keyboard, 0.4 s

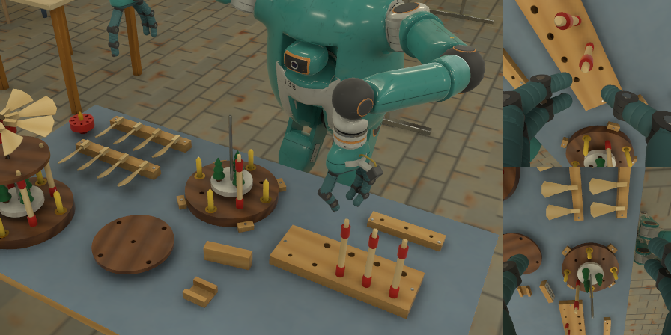R -287 569 1301, 4 100 -2, 49 0 87, 115, tips 0 -67 146, 12 65 146, -12 65 147. L 184 719 871, 4 100 4, -86 6 -50, 27, tips 0 22 145, 12 -22 146, -12 -22 147. Base. Camera 1709, 0 59 81, 100 0 0

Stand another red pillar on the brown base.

L> d5 f23 s5 q1
